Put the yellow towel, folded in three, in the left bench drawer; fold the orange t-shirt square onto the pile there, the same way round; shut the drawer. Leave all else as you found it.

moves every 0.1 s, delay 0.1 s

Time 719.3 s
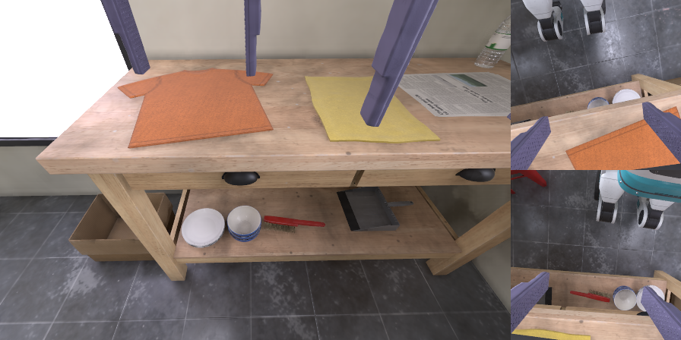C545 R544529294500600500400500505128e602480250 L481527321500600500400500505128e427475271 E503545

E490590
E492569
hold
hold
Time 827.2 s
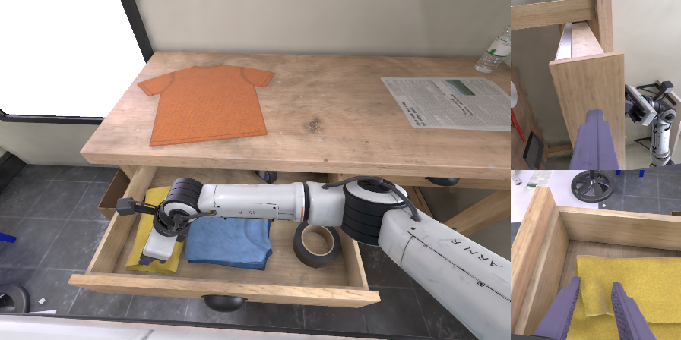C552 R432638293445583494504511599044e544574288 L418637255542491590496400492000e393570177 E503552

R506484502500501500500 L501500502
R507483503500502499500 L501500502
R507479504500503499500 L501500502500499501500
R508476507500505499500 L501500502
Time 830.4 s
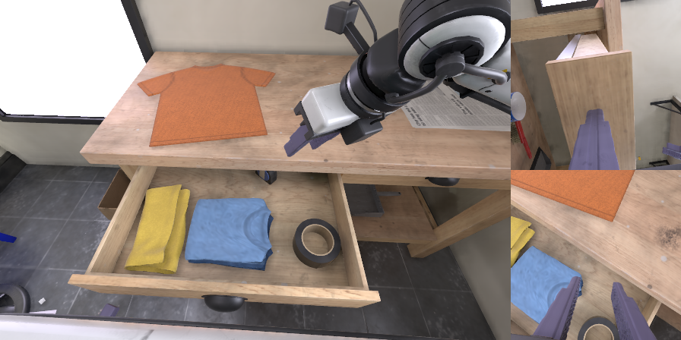C552 R523577324479590539592505538044e607541284 L423637264530498595499400498000e398569172 E503552

R531496509500510499500 L501500503500499501500
R530497509500510498500 L501499503500499500500
R529497510500509498500 L501500502499499500500
R529497509500509499500 L501500502499499500500
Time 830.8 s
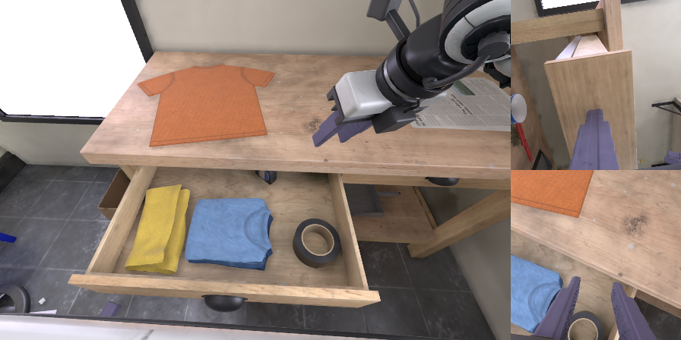C552 R536575327486590541597504525044e613540278 L423637265529499596500400499000e399569172 E503552

R528498508500509499500 L501500502500499500500
R527498508500509498500 L501500501500499500500
R525498509500508498500 L501500501
R524499508500508499500
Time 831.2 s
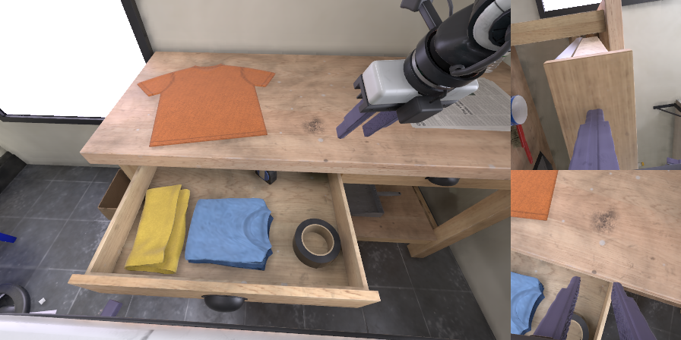C552 R550574331494590542599502510044e618539274 L424637266527499596500400499000e400569171 E503552

R524500508500508499500 L501500502500499500500
R521500507500507499500e506497493
R513500504e504497495
Re502498498
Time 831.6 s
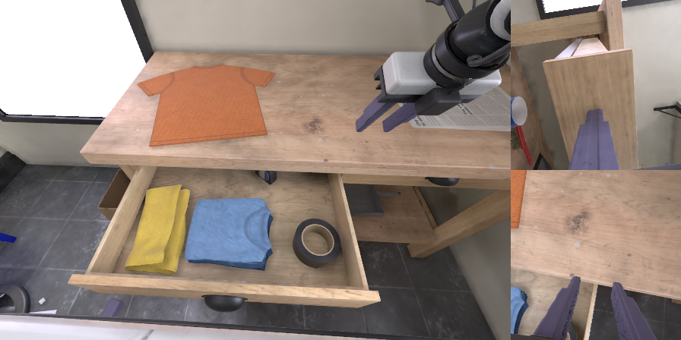C552 R560574335500591542600500498044e620538270 L424637267526499596500400499000e401569171 E503552

hold
hold
hold
hold
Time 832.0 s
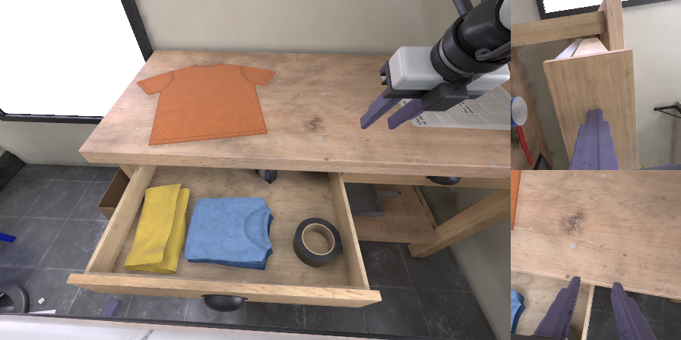C552 R561573335501590543600500498044e621537270 L424636267526499596500400499000e400568170 E503552

hold
L500500499
hold
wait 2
L500500503e491498505
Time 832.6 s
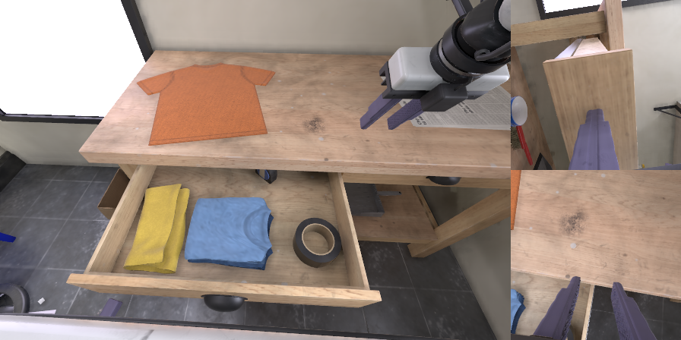C552 R561573335501591543600500498044e621537270 L424636267526499596500400499000e400568170 E503552

L500500505
L500500508
L500500509
L500500511
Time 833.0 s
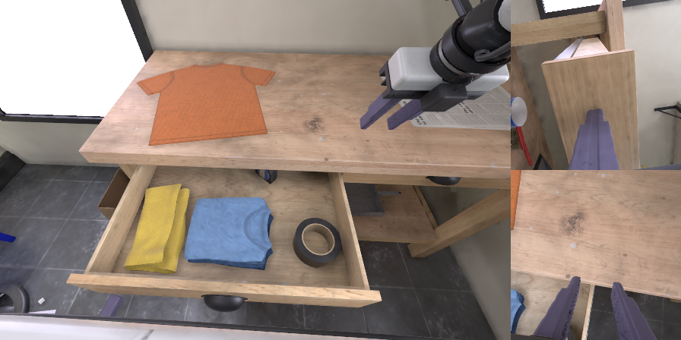C552 R561573335501591542600500498044e621537270 L424636269527499596500400499000e398569172 E503552

L501500513
L501500515
L501500518
L501500520
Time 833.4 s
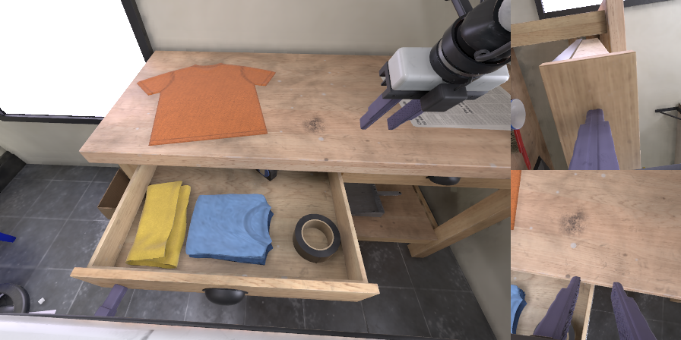C552 R561573335501590543600500498044e621537270 L425636274526499596500400499000e398571174 E503552

L502500521
L502500521
L502500522
L501500523
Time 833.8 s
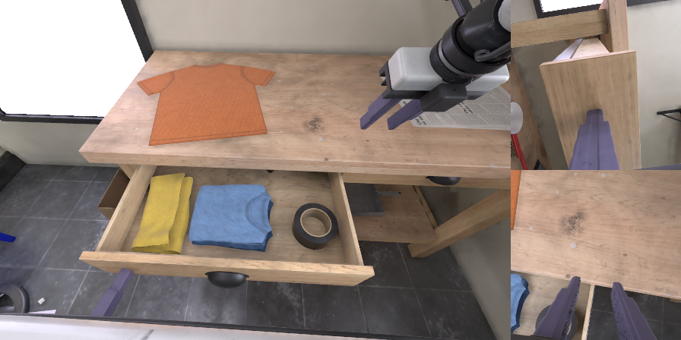C552 R561573335501591543600500498044e621537270 L425636283526499596500400500000e398574176 E503552

L502499524
L502499525
L502499525e496510512
L502499525
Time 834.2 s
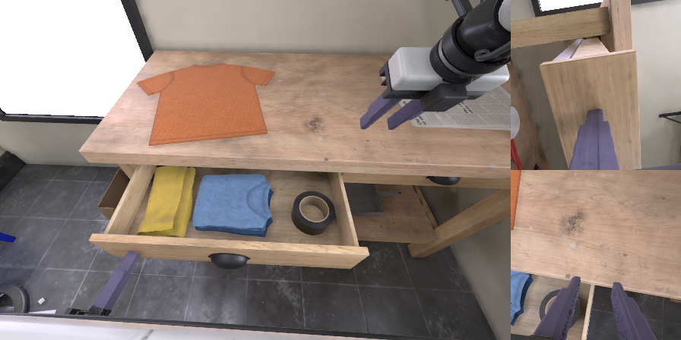C552 R561573335501591543600500498044e621537270 L426636293526500596500400500000e398579180 E503552

L502500526
L502500526
L502500526
L502500526
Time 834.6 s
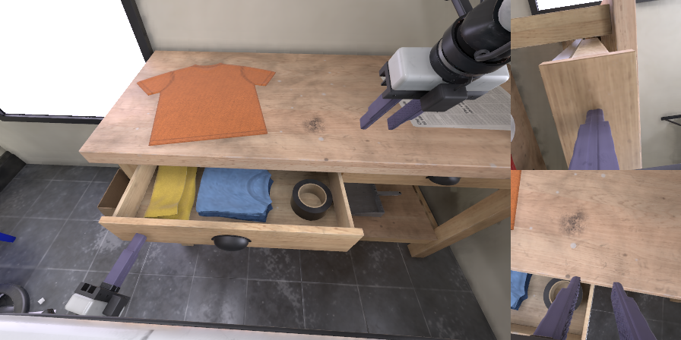C552 R561573335501590543600500498044e621537270 L426636304526499596500400499000e397584185 E503552

L502500526
L502500526
L502500525
L502500525
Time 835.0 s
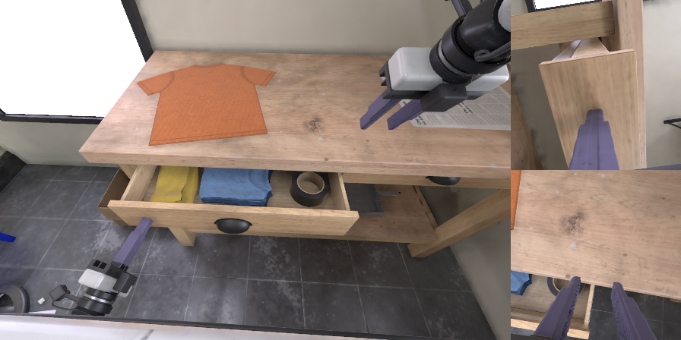C552 R561573335501591543600500498044e621537270 L427636315526499596500400499000e397589192 E503552

L501500525
L501500524
L502500523
L502500522
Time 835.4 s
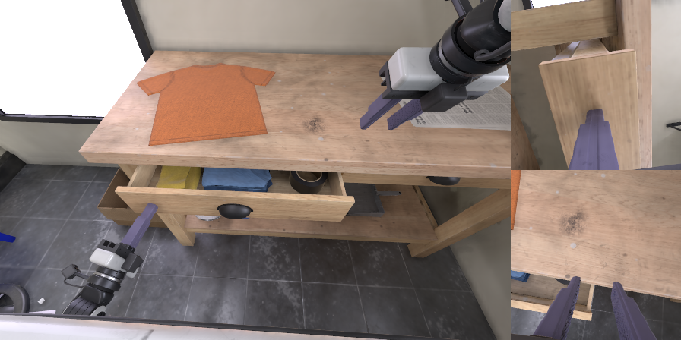C552 R561573335501591543600500498044e621537270 L428636326526499596500400499000e398594199 E503552

L501500522e498507517
L501500521e497506517
L501500520
L501500518
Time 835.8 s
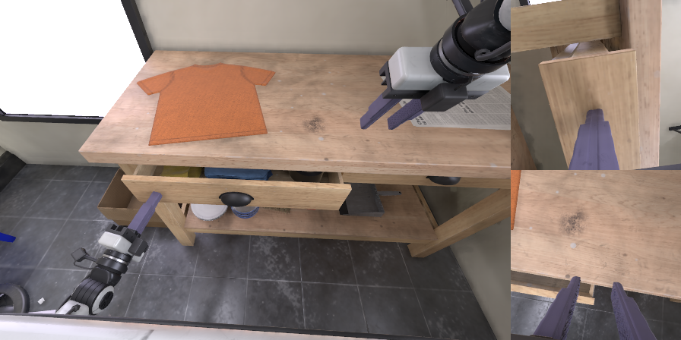C552 R561573335501591543600500498044e621537270 L428636335526499596500400499000e397597206 E503552

L501500517
L501500515
L501500514
L501500512
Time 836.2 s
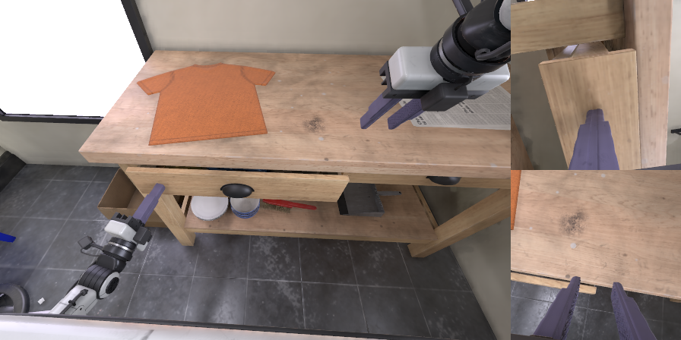C552 R561573335501591543600500498044e621537270 L429636342526499596500400499000e398599212 E503552

L501500511
L501500509
L501500507
hold
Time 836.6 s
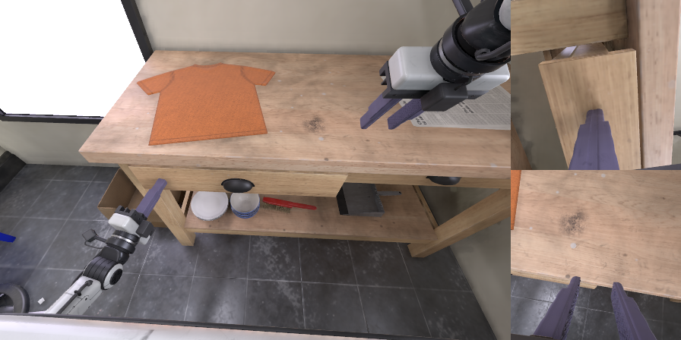C552 R561573335501591543600500498044e621537270 L429636346526499596500400499000e398601215 E503552

hold
hold
L501500494499501502510
L501501487498502503508
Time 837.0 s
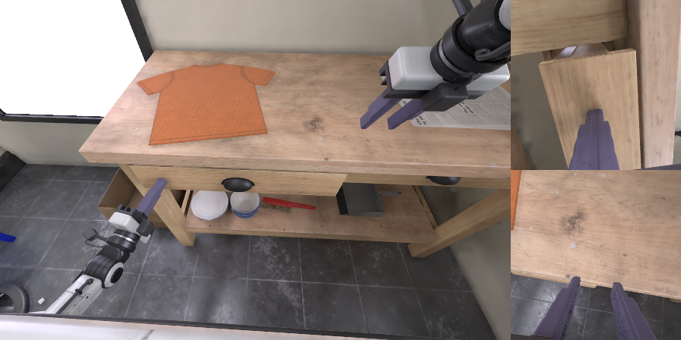C552 R561573335501591543600500498044e621537270 L429636346526500596500400500000e399601216 E503552

L501502484498502503500
L502501484498502503509
L504501484498502503500
L505501484498502503505
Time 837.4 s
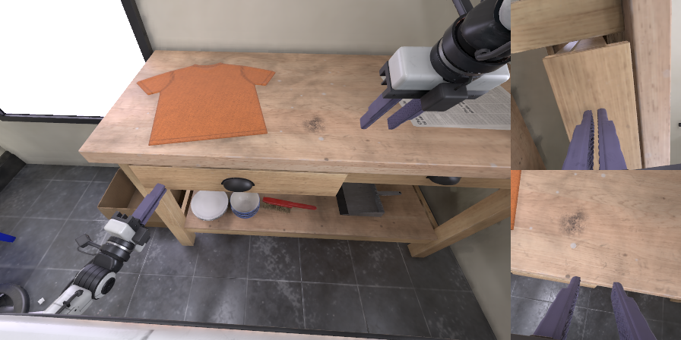C552 R561573335501591542600500498044e621537270 L430636339529504596505400503006e396598211 E503552

L506501486498503504500
L507500489498503504504
L509501491497503505500
L511502493497504506503
